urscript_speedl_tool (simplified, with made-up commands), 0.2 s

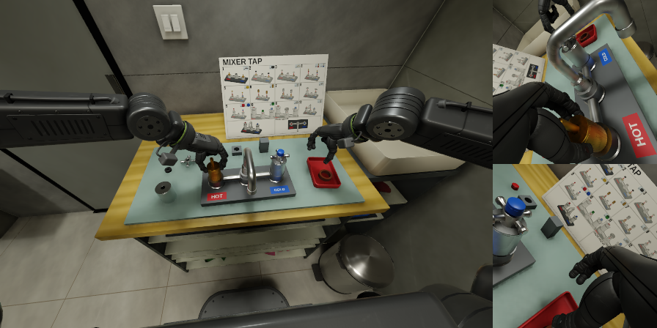R 210 332 342, 0 100 0, -39 0 92, 49, tips 12 8 105, 20 70 106, 6 70 105, -8 34 56, -18 33 50. L -91 344 299, -2 100 -1, -89 -2 -45, 28, tips 12 -18 104, 21 -59 105, 5 -58 105, -8 -34 48, -18 -34 44. Base. Head -6 48. Camera 445, 0 74 67, 100 0 0

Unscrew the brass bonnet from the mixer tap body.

right: speedl(in_tool([-0.001, 0.001, 0.001, 0.00, 0.00, 0.00]), a=5)
right: rq_move(100)
right: set_thumb([0.000, 0.000, 0.000])
right: set_index([0.000, 0.000, 0.000])
right: set_middle([0.000, 0.000, 0.000])
right: set_ring([0.000, 0.000, 0.000])
right: set_little([0.000, 0.000, 0.000])
left: speedl(in_tool([0.004, 0.000, 0.000, 0.00, -0.02, -1.77]), a=5)
left: rq_move(214)
left: set_thumb([0.000, 0.000, 0.000])
left: set_index([0.000, 0.000, 0.000])
left: set_middle([0.000, 0.000, 0.000])
left: set_ring([0.000, 0.000, 0.000])
left: set_little([0.000, 0.000, 0.000])
set_base([0.000, 0.000, 0.00])
set_head([0.00, 0.00])
